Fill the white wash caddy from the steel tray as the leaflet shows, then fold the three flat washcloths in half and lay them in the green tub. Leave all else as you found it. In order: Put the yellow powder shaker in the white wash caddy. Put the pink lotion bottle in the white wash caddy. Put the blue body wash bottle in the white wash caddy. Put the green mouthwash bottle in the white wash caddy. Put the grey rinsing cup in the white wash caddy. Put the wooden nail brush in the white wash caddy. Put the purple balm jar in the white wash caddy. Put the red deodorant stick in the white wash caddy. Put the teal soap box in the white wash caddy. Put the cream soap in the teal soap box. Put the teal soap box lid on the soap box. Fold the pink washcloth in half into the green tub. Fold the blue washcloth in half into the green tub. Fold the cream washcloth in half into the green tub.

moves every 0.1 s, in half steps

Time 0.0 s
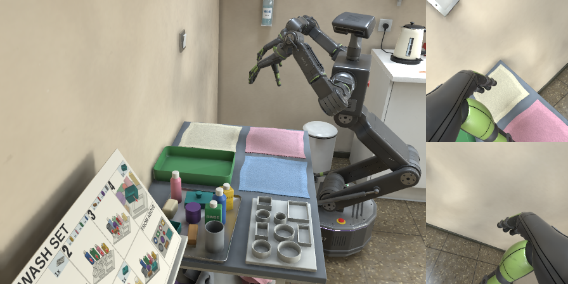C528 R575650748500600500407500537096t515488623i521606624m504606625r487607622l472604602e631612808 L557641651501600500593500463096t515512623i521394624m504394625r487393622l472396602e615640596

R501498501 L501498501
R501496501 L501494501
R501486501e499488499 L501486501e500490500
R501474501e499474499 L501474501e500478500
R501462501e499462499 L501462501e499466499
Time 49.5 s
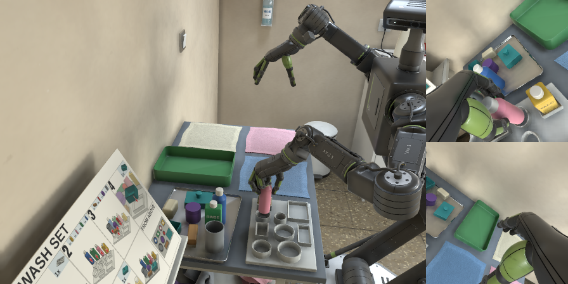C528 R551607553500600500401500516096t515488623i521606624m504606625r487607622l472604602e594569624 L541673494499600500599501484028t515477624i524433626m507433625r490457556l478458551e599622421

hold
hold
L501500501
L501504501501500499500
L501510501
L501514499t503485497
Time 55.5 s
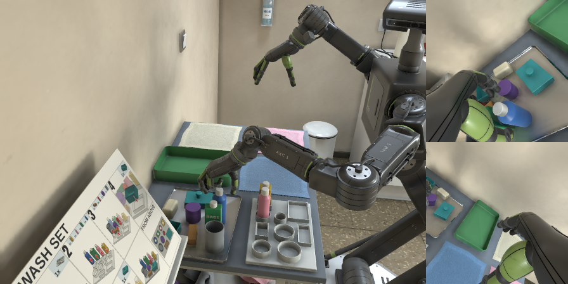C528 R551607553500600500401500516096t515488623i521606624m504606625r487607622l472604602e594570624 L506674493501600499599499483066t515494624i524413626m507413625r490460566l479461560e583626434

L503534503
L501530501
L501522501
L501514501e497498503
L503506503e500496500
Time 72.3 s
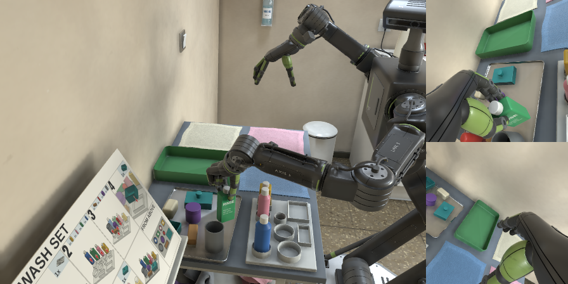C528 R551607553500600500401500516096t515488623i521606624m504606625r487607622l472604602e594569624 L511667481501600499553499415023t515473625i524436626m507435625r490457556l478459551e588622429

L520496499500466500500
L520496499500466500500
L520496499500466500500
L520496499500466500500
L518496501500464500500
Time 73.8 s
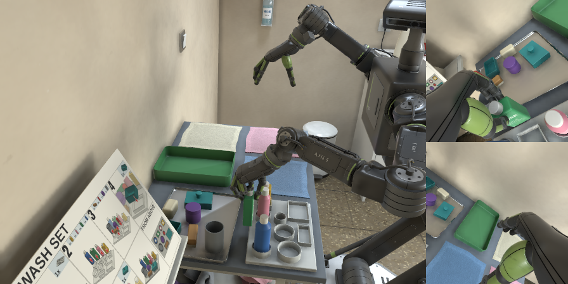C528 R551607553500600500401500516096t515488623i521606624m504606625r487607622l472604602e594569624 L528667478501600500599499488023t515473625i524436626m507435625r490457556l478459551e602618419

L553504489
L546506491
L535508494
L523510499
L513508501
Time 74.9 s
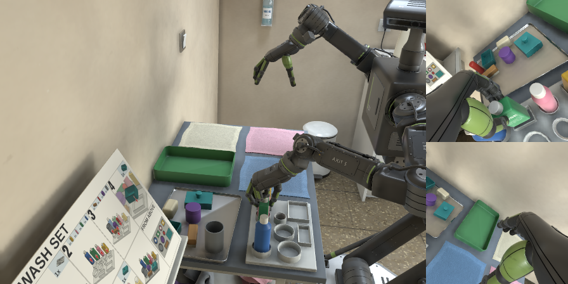C528 R551607553500600500401500516096t515488623i521606624m504606625r487607622l472604602e594569624 L537671476501600500599499488023t515473625i524436626m507435625r490457556l478459551e611615415

L503512500
L503514500
L501516501
L503516503
L503514503
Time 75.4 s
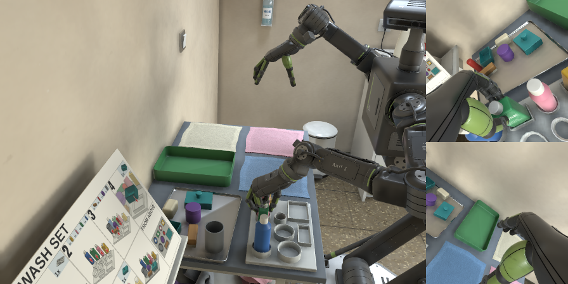C528 R551607553500600500401500516096t515488623i521606624m504606625r487607622l472604602e594569624 L537676475500600501599500489023t515473625i524436626m507435625r490457556l478459551e611616415

L501508501
L501504501
L501502501
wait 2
Lt501492498i499505499m500503499
L503500503t500501500i500501500m500501500
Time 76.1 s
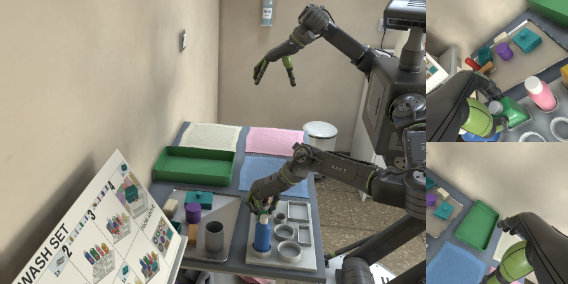C528 R551607553500600500401500516096t515488623i521606624m504606625r487607622l472604602e594569624 L537678475500600501599500489024t515474625i524435626m507435625r490457556l478459551e611617415

Lt500502500i500498500m500498500
Lt500504500i500496500m500496500
Lt500509500i500487500m500489500r500501502l500501502
L501498501t500507500i500490500m500491500r500504503l501503503
Lt500503500i500494499m500495500r500501505l500502505
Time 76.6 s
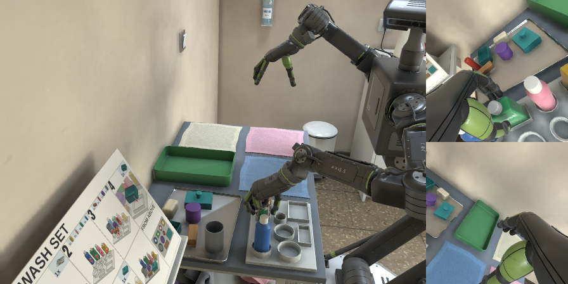C528 R551607553500600500401500516096t515488623i521606624m504606625r487607622l472604602e594569624 L537678476500600501599500489043t515483625i524424626m507425625r490460558l479461553e611617415

Lr500501503
Li500501500r500500502l500500502
Lr500499504l501500502
Lr500499504
Ll501500502
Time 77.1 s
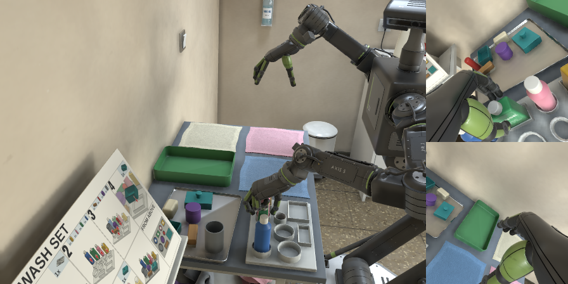C528 R551607553500600500401500516096t515488623i521606624m504606625r487607622l472604602e594569624 L537678476500600501599500489042t515482625i524425626m507425625r490458565l479461558e611617415

Lr500501502l500500502
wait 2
L501488501t500511500i500489500m500489500
L503478500t500516500i500484500m500484500
L504466501
L503456503
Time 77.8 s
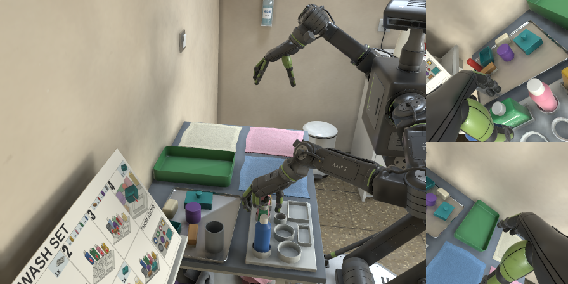C528 R551607553500600500401500516096t515488623i521606624m504606625r487607622l472604602e594569624 L537674475500600501599500489070t515496625i524411626m507410626r490460566l478461559e612616415

L499448501
L496448499500504500500
L486462495500514500500
L474478492500524500500
L466490490500528500500
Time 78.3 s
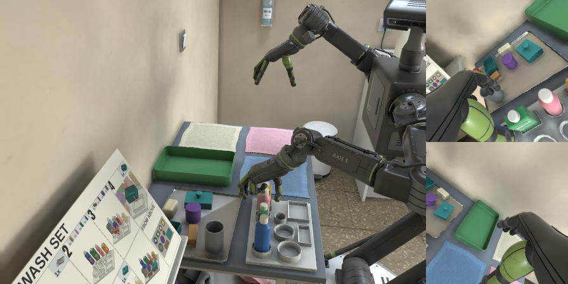C528 R552607553500600500401500516096t515488623i521606624m504606625r487607622l472604602e594569624 L534664474501600501598500479074t515498625i524409626m507409625r490460566l478461559e611614415

L461496489499530501500
L461498489499530501500
L461498489499530501500e476500508
L461498489499532501500
L461498489499532501500
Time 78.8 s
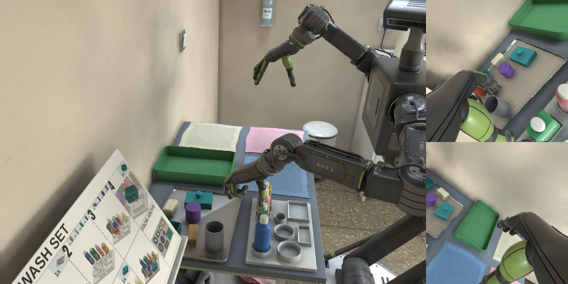C528 R551607553500600500401500516096t515488623i521606624m504606625r487607622l472604602e594569624 L523664471501600501588500453074t515498625i524409626m507409625r490460566l478461559e606615417

L463500490500530500500
L463500487500530500500
L463500487499532501500
L461504489499530501500
L461516492499524501500
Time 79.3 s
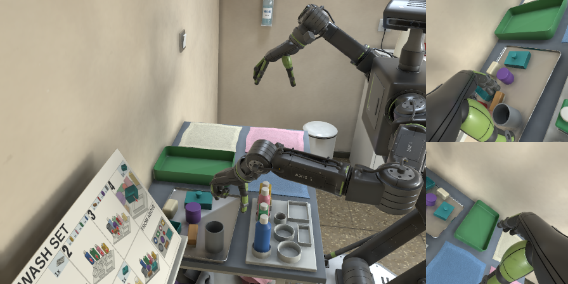C528 R551607553500600500401500516096t515488623i521606624m504606625r487607622l472604602e594569624 L512665467501600501571500430074t515498625i524409626m507409625r490460566l478461559e597618422

L464528491499518501500
L469532493499512501500
L476532494500508500500
L484526496500506500500
L489516498499504501500
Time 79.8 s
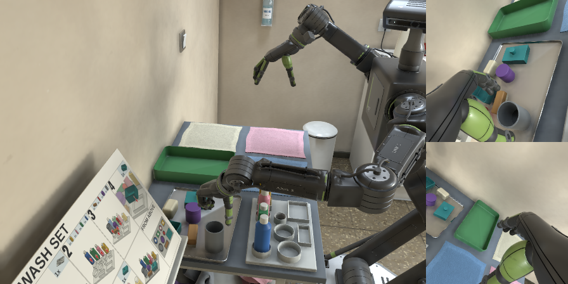C528 R551607553500600500401500516096t515488623i521606624m504606625r487607622l472604602e594569624 L504674465501600500563499422074t515498625i524409626m507409625r490460566l478461559e589623428

L494506500
hold
hold
hold
L503504500
L501514501500502500500
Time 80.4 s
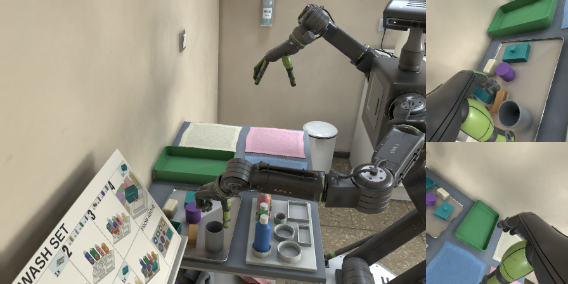C528 R551607553500600500401500516096t515488623i521606624m504606625r487607622l472604602e594569624 L503675465501600500562499422074t515498625i524409626m507409625r490460566l478461559e588624429

L501524501
L501528501
L501532501499502501500
L501532501
L503524503
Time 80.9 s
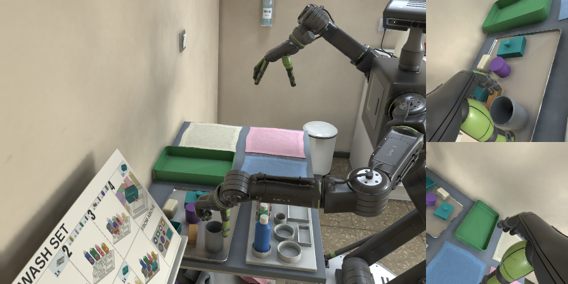C528 R551607553500600500401500516096t515488623i521606624m504606625r487607622l472604602e594569624 L502684465501600499561499421074t515498625i524409626m507409625r490460566l478461559e587627430

L503516503
L501508501
hold
hold
hold
Lt500496500i500503500m500505500
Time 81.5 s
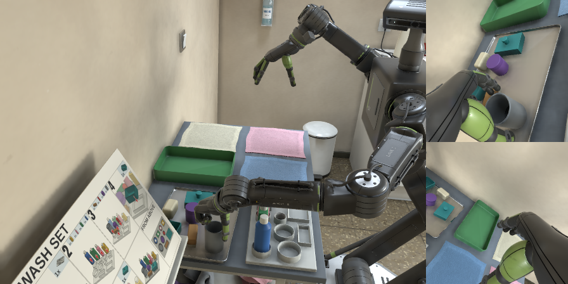C528 R551607553500600500401500516096t515488623i521606624m504606625r487607622l472604602e594569624 L502687465500600499561499421074t515498625i524409626m507409625r490460566l478461559e587628431

hold
Lm500505500
Lt500497500i500503500m500505500
Lt500497500m500505500
Lt500497500i500503500m500505500
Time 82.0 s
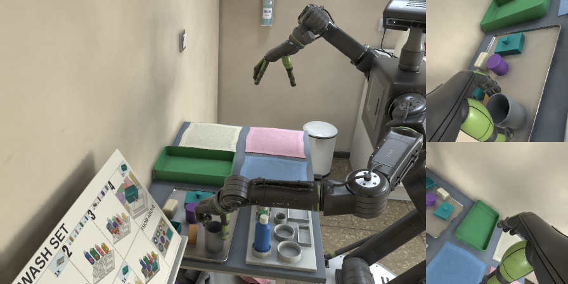C528 R551607553500600500401500516096t515488623i521606624m504606625r487607622l472604602e594569624 L502687465500600499561499421062t515493625i524414626m507418626r490460566l478461559e587628431

Lt500497500i500503500m500505500
Lt500497500i500503500m500505500
Lt500497500i500504500m500505500
Lt500496500i500504500m500506500
Lt500501500i500504500m500501500
Li500505500
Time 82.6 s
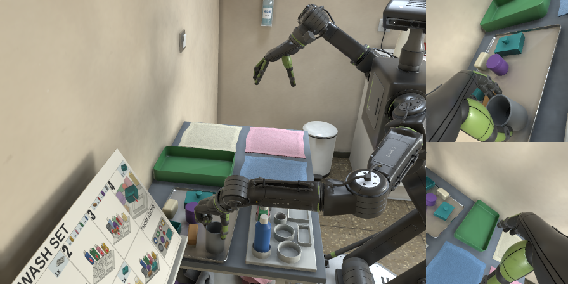C528 R551607553500600500401500516096t515488623i521606624m504606625r487607622l472604602e594569624 L502687465500600499561499421054t515491625i524421626m507423626r490460566l478461559e587628431

Li500506500
Li500506500
Li500507500
Lt500497499i499503499m500502499
Lt500490500i499504499m500505499r500500498l500499499
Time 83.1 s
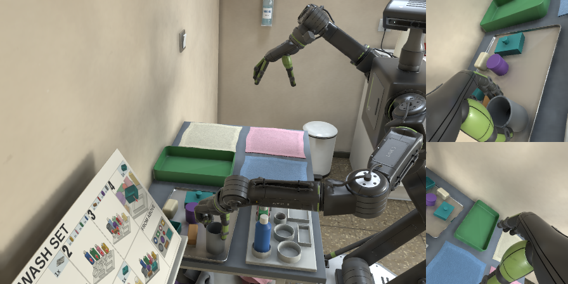C528 R551607553500600500401500516096t515488623i521606624m504606625r487607622l472604602e594569624 L502687465500600499561499421051t515492624i524426626m507424625r490460566l478461559e587628431

Lt501483499i499505498m499507498r500500497l501500497
Li499507499l501499497
Lt501484498i499509498m500508498r500500497
Lr500500497l501499498
Ll500500498
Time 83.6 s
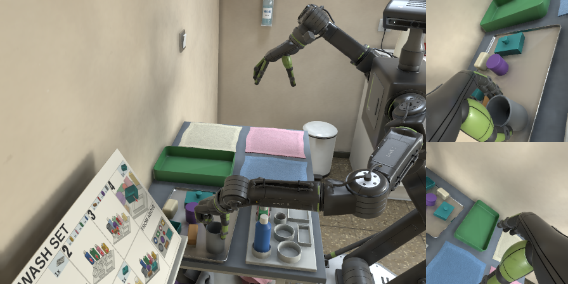C528 R551607553500600500401500516096t515488623i521606624m504606625r487607622l472604602e594569624 L502687465501600499561499421049t515490624i524427625m507426625r490459561l479460555e587628431

Lr500500497l500500498
L504492501
L504484501r500499497l500499498
L504474501
L507464501
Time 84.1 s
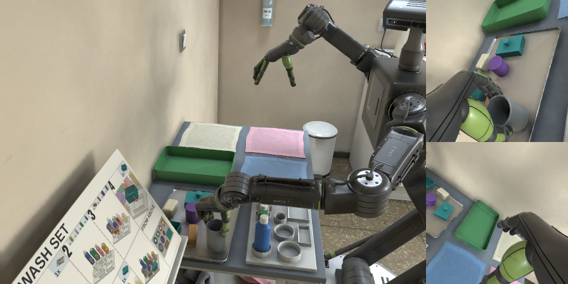C528 R551607553500600500401500516096t515488623i521606624m504606625r487607622l472604602e594569624 L503683465501600499561499421049t515490624i524427625m507426625r490459557l479459553e588627430

L508454500r499499499l500499498e503478491
L510446501
L511436500
L511428500r500499499
L514426499
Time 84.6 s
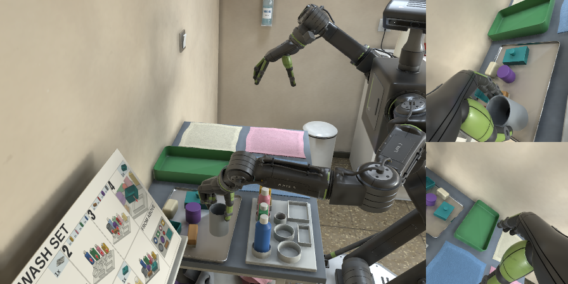C528 R551607553500600500401500516096t515488623i521606624m504606625r487607622l472604602e594569624 L505668464500600500561499421049t515490624i524427625m507426625r490458556l478458551e590621427

L520428499
L528434496
L539440490500498500500
L548444487
L553446487500498500500
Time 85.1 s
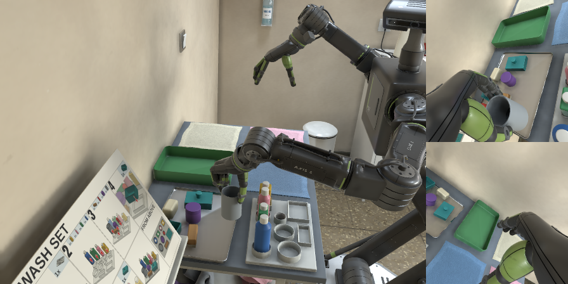C528 R551607553500600500401500516096t515488623i521606624m504606625r487607622l472604602e594569624 L514651462500600500562500421049t515490624i524427625m507426625r490457556l478458551e596616422

L558454488
L560464488
L565476489499500499500
L569490490
L572496490
